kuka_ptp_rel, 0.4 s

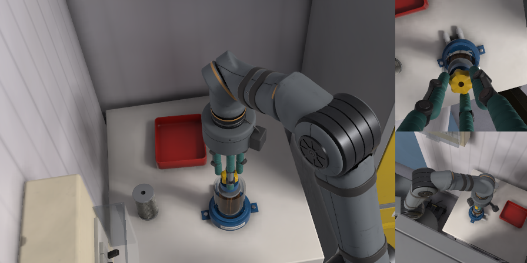R joints -17 -14 17 99 -21 76 165, 505 218 170, 0 0 -100, 41 -91 0, 36. Torso joints 794. Camera -72 317 1089, 61 -4 -79, -14 -99 -5

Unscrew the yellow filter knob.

PTP_REL {A1 5.17, A2 -7.44, A3 0.65, A4 -1.01, A5 -0.12, A6 0.26, A7 -44.05}
GRIP(26.6)
